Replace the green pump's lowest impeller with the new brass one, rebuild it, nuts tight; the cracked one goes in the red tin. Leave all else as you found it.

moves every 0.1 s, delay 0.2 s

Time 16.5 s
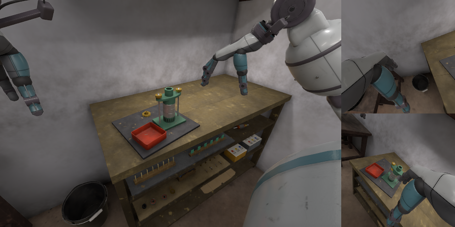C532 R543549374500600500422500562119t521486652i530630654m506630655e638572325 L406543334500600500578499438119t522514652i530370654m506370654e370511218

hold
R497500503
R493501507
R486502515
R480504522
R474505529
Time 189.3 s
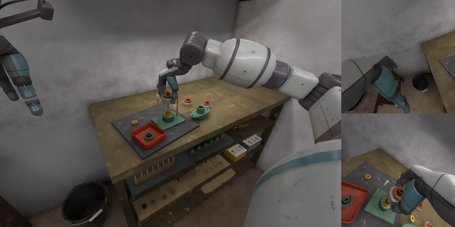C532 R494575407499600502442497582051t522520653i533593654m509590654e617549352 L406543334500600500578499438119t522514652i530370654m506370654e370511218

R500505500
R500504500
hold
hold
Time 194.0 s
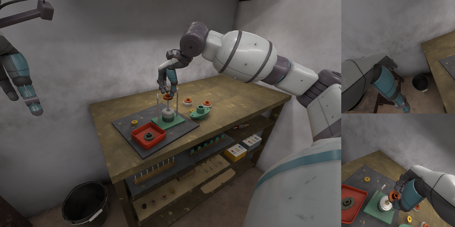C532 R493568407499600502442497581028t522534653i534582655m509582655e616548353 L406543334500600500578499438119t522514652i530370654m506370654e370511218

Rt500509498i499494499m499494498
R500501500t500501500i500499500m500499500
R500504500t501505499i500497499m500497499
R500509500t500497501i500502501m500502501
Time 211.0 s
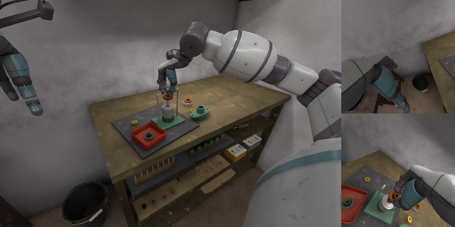C532 R493568406498600502442497581022t522536653i534579655m509579655e616547353 L406543334500600500578499438119t522514652i530370654m506370654e370511218

R501507500t499496501
R501509500
R500509500
R500512500
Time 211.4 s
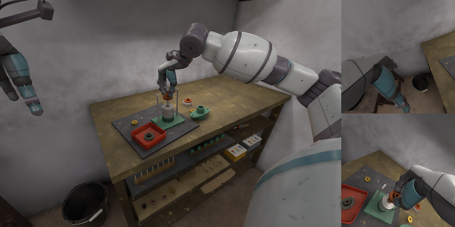C532 R493569407498600502442497581019t521538653i534578655m509578654e616548353 L406543334500600500578499438119t522514652i530370654m506370654e370511218

R501516501
R501518501t501500501
R501517501m500501500
hold
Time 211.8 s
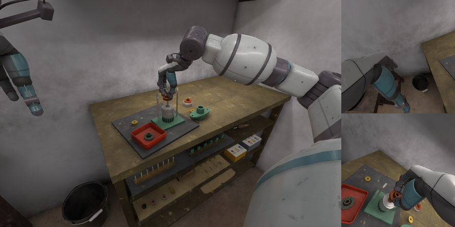C532 R493570407498600503442497581019t521538653i534578655m509578654e616548353 L406543334500600500578500438119t522514652i530370654m506370654e370511219

R500511501
R500509501
hold
R500509501
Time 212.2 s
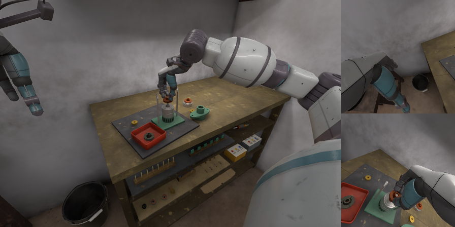C532 R493573407498600502442497581019t521538653i534578655m509578654e616549353 L406543334500600500578500438119t522514652i530370654m506370654e370511218

R500514501t501499500
R501520501m499501501
R501523501i500501500
R501524501
R500522501e503499498
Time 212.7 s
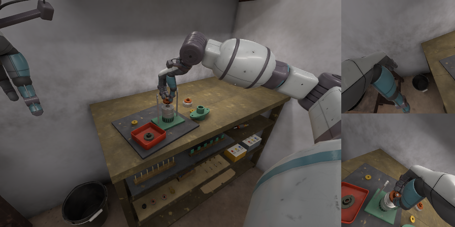C532 R493575407498600503442497581020t521538653i534578655m509578654e617550353 L406543334500600500578500438119t522514652i530370654m506370654e370511219

R500519501e502500498
Rt501500500m501501501e501501499
Rm501502501
hold
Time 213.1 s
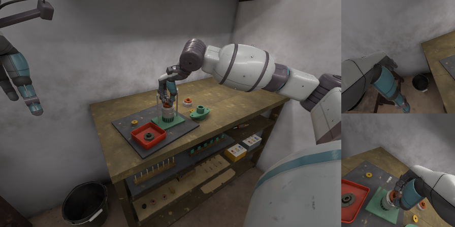C532 R493580407498600503442497581020t521538653i534578654m508578654e618550352 L406543334500600500578500438119t522514652i530370654m506370654e370511219

hold
Rt502496500i500506501m501507501
R501509501499501499500t502491500i500511501m501512501
R501508501t502486501i499516501m500517501
R500507501t501481500i499521500m500519500
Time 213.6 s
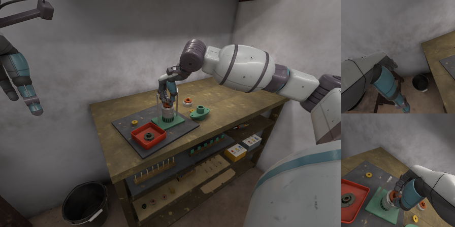C532 R493580407498600503442496582024t522536653i533579654m509581654e618550352 L406543334500600500578500438119t522514652i530370654m506370654e370511219

R500504501t500481499i500511499m500524501
R500498500t499489500i501507500m500510500
Rt499493500i501506500m500505500
R500497500t499495500i500508500m500503500
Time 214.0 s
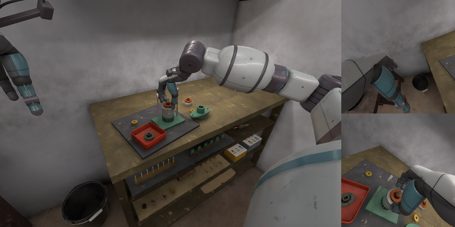C532 R493581406499600502443497582063t523516653i533598654m509602654e618550351 L406543334500600500578499438119t522514652i530370654m506370654e371510218

R500490500t499496500
R500479501i500504500
R500464501
R501455503
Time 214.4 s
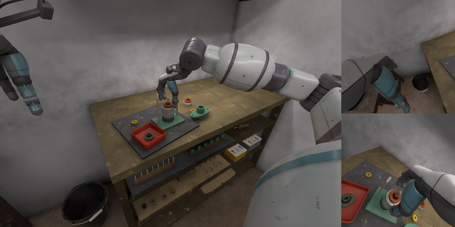C532 R493576407498600502443497582076t521510653i533606654m510606654e617549352 L406543334500600500578499438119t522514652i530370654m506370654e370510218

R505456507
R509465515
R515479526
R521492535
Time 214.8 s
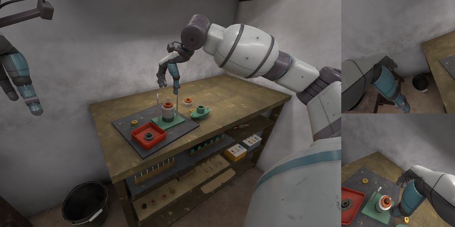C532 R495561409498600502443497582077t521509653i534606654m510607654e615546354 L406543334500600500578499438119t522514652i530370654m506370654e371511218

R525505541
R527513544
R528517545
R528518545501500500500
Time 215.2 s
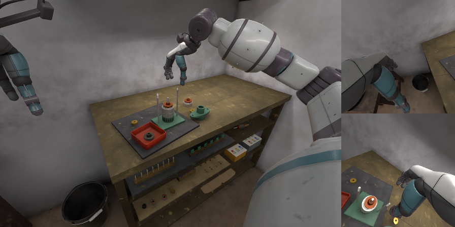C532 R504558423498600501442498582077t521509653i534606654m510607654e615546354 L406543334500600500578499438119t522514652i530370654m506370654e370511218

R526521544
R525525542
R523532538e503501498
R520539533501500500500e503500498
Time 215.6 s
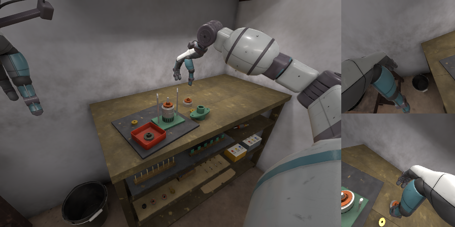C532 R516568444498600501442498582077t521509653i534606654m510607654e616548353 L406543334500600500578500438119t522514652i530370654m506370654e370511218

R515546524
R510548516
R505541508
R502530503
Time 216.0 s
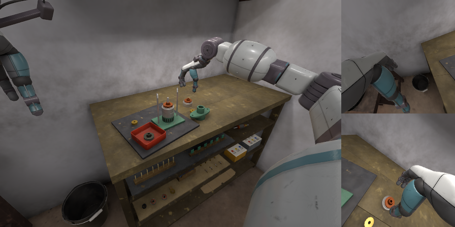C532 R523583454499600501442498581077t521509653i534606654m510607654e617549352 L406543334500600500578499438119t522514652i530370654m506370654e370511218

R500515500
R500505499
hold
hold
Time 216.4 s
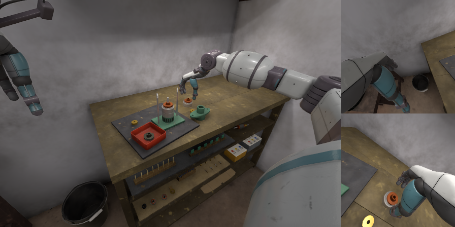C532 R524594456498600502442498581077t521509653i534606654m510607654e618550351 L406543334500600500578499438119t522514652i530370654m506370654e370511218

R499507500
R499515499
R499523499
R500526500
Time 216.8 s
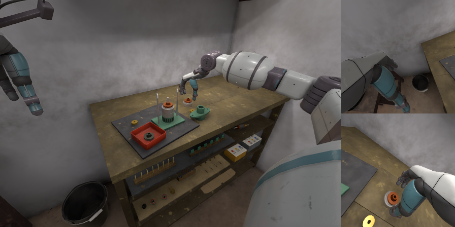C532 R524597456498600502442497581077t521509653i534606654m510607654e618551351 L406543334500600500578499438119t522514652i530370654m506370654e370511218

R500524500
R500518500
R500509499
R500503500
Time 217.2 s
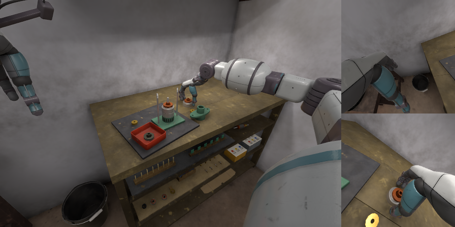C532 R523605456499600502442498581077t521509653i534606654m510607654e618551351 L406543334500600500578499438119t522514652i530370654m506370654e370511218

hold
R500500500
Rt500503500i500498500m500498500
Rt500506500i500495500m500495500
Ri500495500
Rt500505500i500495500m500495500
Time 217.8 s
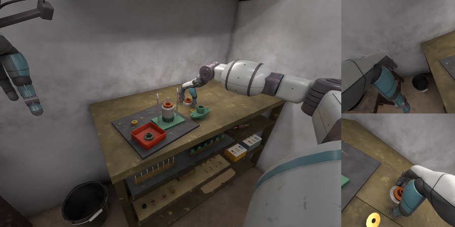C532 R523607456498600502442497581075t521510653i534606654m509606654e618552351 L406543334500600500578499438119t522514652i530370654m506370654e370511218

Rt500504500i500495500m500495500
Rt500504500i500495500m500495500
Rt500504500i500495500m500495500
Rt500504500i500495500m500495500
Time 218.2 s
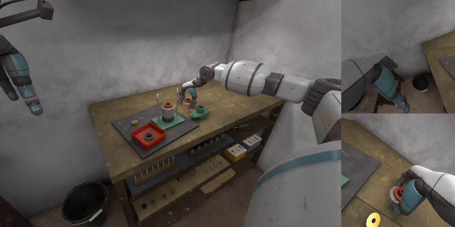C532 R523607456498600502442497581062t521517653i533599654m509599654e618552351 L406543334500600500578499438119t522514652i530370654m506370654e370511218

Rt500499500i500495500m500495500
Ri500495500m500496500
Rt500501500i501500500m499500500
Rt501516498i500495499m499496499
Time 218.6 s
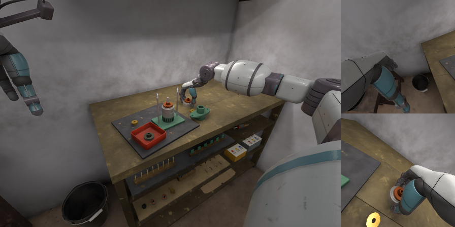C532 R523607456498600502442497581056t521517653i534594655m509593654e618552351 L406543334500600500578499438119t522514652i530370654m506370654e370511218

Rt502530495i499489498m499489497
Rt503539491i498482497m500483495
Rt503536491i498481496
Rt504538490i498479495m500481494
hold
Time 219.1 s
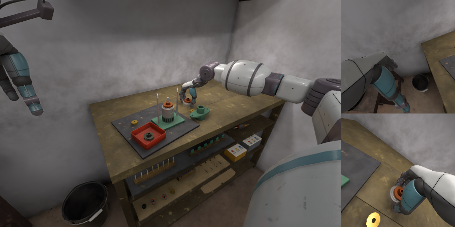C532 R523607456498600502442497581051t521522653i534594655m509592654e618552351 L406543334500600500578499438119t522514652i530370654m506370654e370511218

R500498500i497479496
R500495500m499482495
R500493500
R500493500
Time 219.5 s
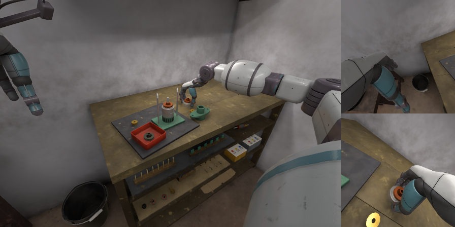C532 R523607456499600502442498581051t521521653i535593654m509591654e618552351 L406543334500600500578499438119t522514652i530370654m506370654e370511218

R500495500
hold
R500498500
hold
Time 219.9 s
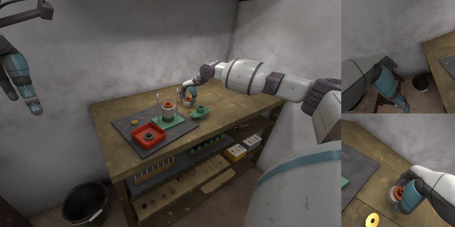C532 R523605456498600502442497581050t521522653i534593655m508591654e618552351 L406543334500600500578499438119t522514652i530370654m506370654e370511218

R500497499
R500489499
R500479500
R499464500
R499454499
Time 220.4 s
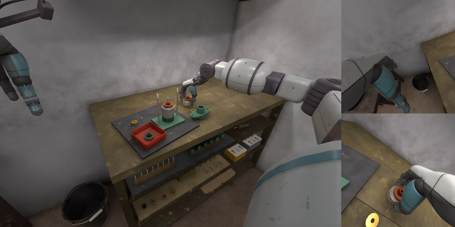C532 R524602455498600502442497581050t521522653i534593655m508591654e618552351 L406543334500600500578499438119t522514652i530370654m506370654e370511218

R497447497
R495448493
R492451487
R489456481
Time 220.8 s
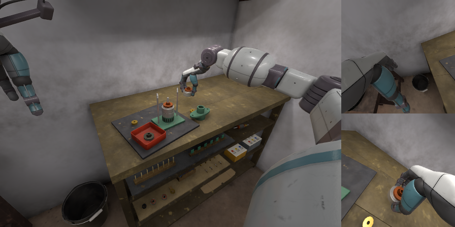C532 R523586455498600502442497581050t521522653i534593655m508591654e617550352 L406543334500600500578499438119t522514652i530370654m506370654e370511218

R484462474
R480466469
R477473463
R475479459
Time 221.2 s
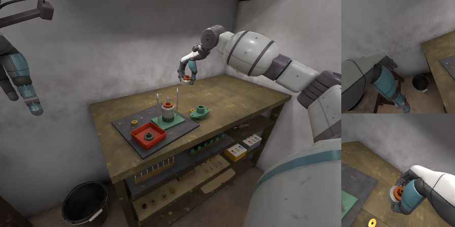C532 R518567447498600502442497582050t521522653i534593655m508591654e616548353 L406543334500600500578499438119t522514652i530370654m506370654e370511218

R474485456
R473489455
R474492457
R475494459
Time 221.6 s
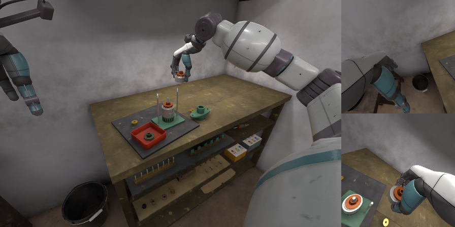C532 R507557429498600503442497582050t521522653i534593655m508591654e615547353 L406543334500600500578499438119t522514652i530370654m506370654e370511218

R478500465
R482507471
R487516478
R491522484e504502498
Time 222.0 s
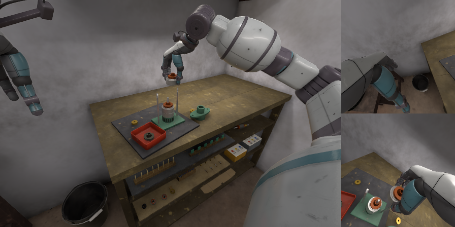C532 R497556413499600503442497582050t521522653i534593655m508591654e614545354 L406543334500600500578499438119t522514652i530370654m506370654e371511218

R496528491e506505496
R498530496
R499527499
R499520500
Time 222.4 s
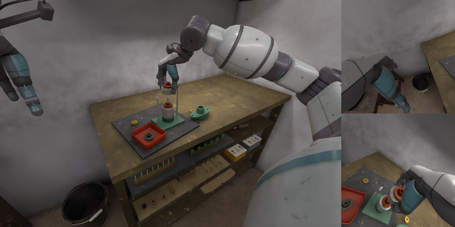C532 R494565407499600503442497582050t521522653i534593655m508591654e615546353 L406543334500600500578499438119t522514652i530370654m506370654e370511218

R501511499
R501504499
hold
hold
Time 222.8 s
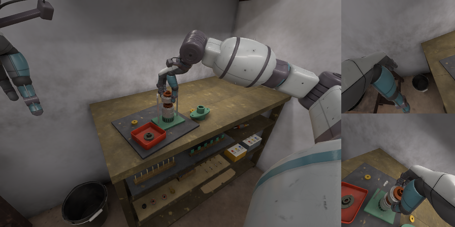C532 R494574407499600502442497582050t521522653i534593655m508591654e617549352 L406543334500600500578499438119t522514652i530370654m506370654e371511218

hold
R499500499
R498502499
R498503499
R499504499
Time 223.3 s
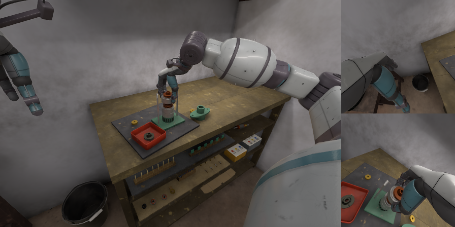C532 R493574406498600502442497582050t521522653i534593655m508591654e617549352 L406543334500600500578499438119t522514652i530370654m506370654e370511218

R500504499i497478495m501483495
R501504500
R501503500
R500503500
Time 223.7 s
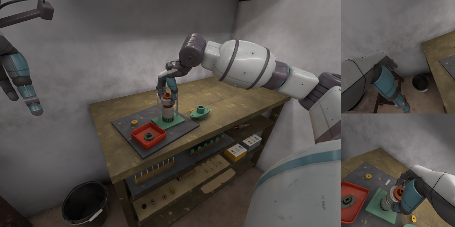C532 R493576406498600502442497582050t521521653i534593655m509591654e617549352 L406543334500600500578499438119t522514652i530370654m506370654e370511218

hold
hold
R500500500
hold
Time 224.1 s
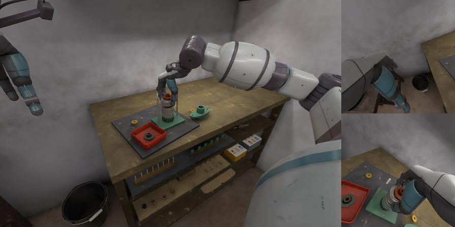C532 R493577406498600502442497582050t521521653i534593655m509591654e617549352 L406543334500600500578499438119t522514652i530370654m506370654e370511218

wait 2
R501504501
R503508501
R503510501
R501508500
hold
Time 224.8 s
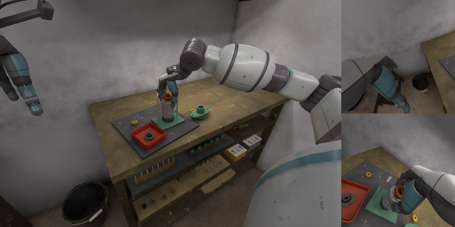C532 R494580407498600502442497582050t521521653i534593655m509591654e618551351 L406543334500600500578499438119t522514652i530370654m506370654e370511218

R500501500
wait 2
R500501500t502520497i498489498m500491498
Rt499500500i500499500m500499500
Rt500499500i500501500m500501500
hold
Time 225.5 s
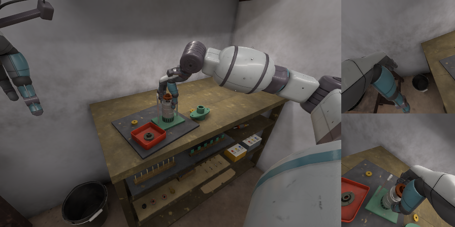C532 R494581407498600502442497582052t521520653i534594655m509592655e618551351 L406543334500600500578499438119t522514652i530370654m506370654e370511218

Rt501500500i500501500m500501500
Ri500501500m500501500
Rt500496500i500505500m500505500
R500499500t500493500i499509500m500510500
R500494500t500493500
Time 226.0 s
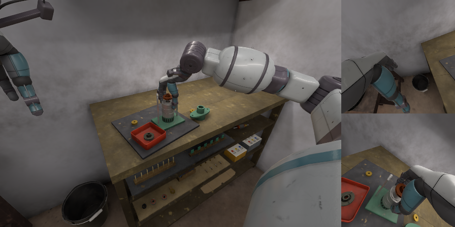C532 R494582407498600502442497582056t522518653i535596655m509594655e618551351 L406543334500600500578499438119t522514652i530370654m506370654e370511218

R499486500t500497500i499503500
R499476500m500501500
R498470500t500501500
R499473500i500499500
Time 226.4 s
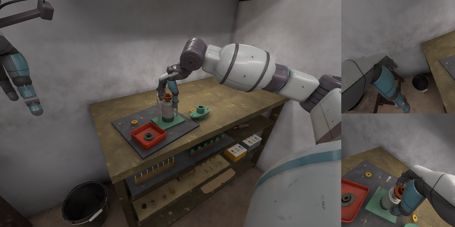C532 R494576407498600502442497582070t521512653i534603655m509603655e617550352 L406543334500600500578499438119t522514652i530370654m506370654e370511218

R499481500
R500491500
hold
hold
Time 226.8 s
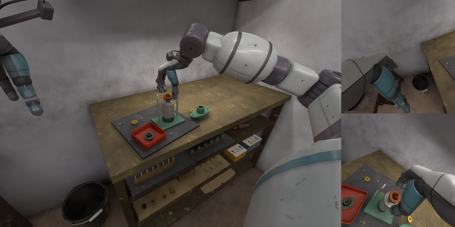C532 R493568407498600502442497582069t521513653i533603655m509603655e616547353 L406543334500600500578499438119t522514652i530370654m506370654e370511218

Rt500501500i500499500m500498500
Rt500505500i500495500m500495500
Rt500508500i500492500m500491500
Rt500511500i500490500m500489500
Rt500511500i500489500m500489500
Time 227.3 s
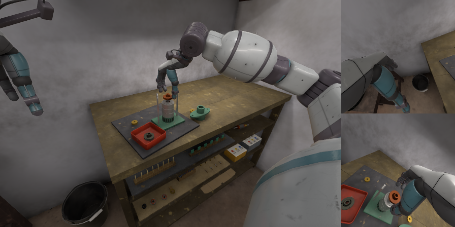C532 R493568407498600502442497582064t521515653i533600655m509600655e616547353 L406543334500600500578499438119t522514652i530370654m506370654e370511218

Rt500510500i500489500m500489500
Rt500510500i500488500m500489500
Rt500510500i500494500m500494500
Rt500505500i500494500m500495500
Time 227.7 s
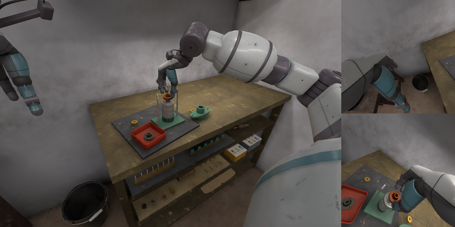C532 R493568407498600502442497582035t522529654i534585655m509584655e616547353 L406543334500600500578499438119t522514652i530370654m506370654e370511218

Rt500504500i500496500m500497500
Rt500504499i500496499m500497499
Rt501519494i499490497m500491496
Rt500502500i500499500m500499500
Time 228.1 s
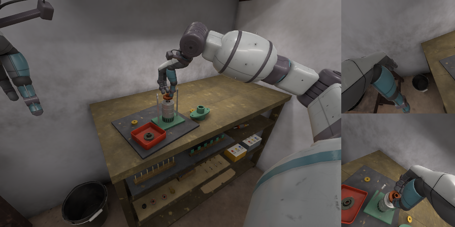C532 R493568407498600502442497582024t522535654i534579655m509579655e616547353 L406543334500600500578499438119t522514652i530370654m506370654e370511218

R500505500t500507498i500496499m500497499
R500511500t499492502i501505501m500504502
R500515500t499494502
R500517501
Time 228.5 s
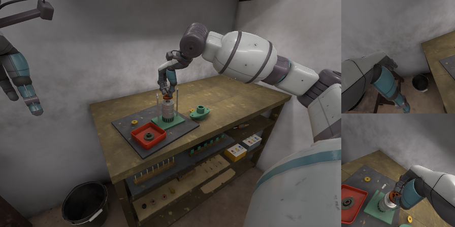C532 R493569406498600502442497582013t522542652i533574654m509575653e616548353 L406543334500600500578499438119t522514652i530370654m506370654e370511218

R500517502t500495501i500503501m501503501
R500515501i500503501m501503501
R500511501
Ri500504502m500502501
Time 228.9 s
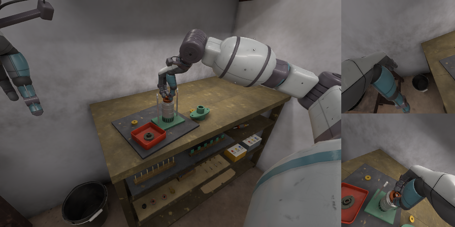C532 R493573407498600502442497582019t521537653i533576654m509577654e617549353 L406543334500600500578499438119t522514652i530370654m506370654e370511218

Rt501499501
Rt501504499i500501500m500499500
Rt501508498i500500499m500497499
Rt501502499i501504500m500502500
R501506500t500491500i501513501m500511500
